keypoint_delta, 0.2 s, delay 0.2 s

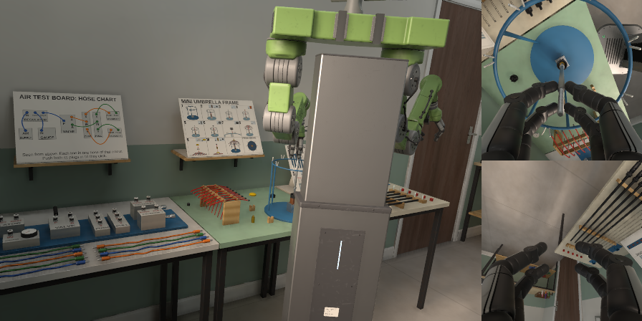R 863 201 1662, 31 88 35, -84 9 53, 39, tips 18 -28 147, 18 27 146, -18 27 146, -18 -27 146. L 284 350 1751, 0 100 0, -1 0 -100, 8, tips 19 11 147, 18 -13 147, -18 -11 147, -18 10 147. Base. Camera 639, 2 22 98, 100 -7 0

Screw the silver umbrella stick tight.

R500500500t500500500i500501501m500501501r500499501 L500500500500500506500500494t500494498i500506499m500507498r500492498 B500500500
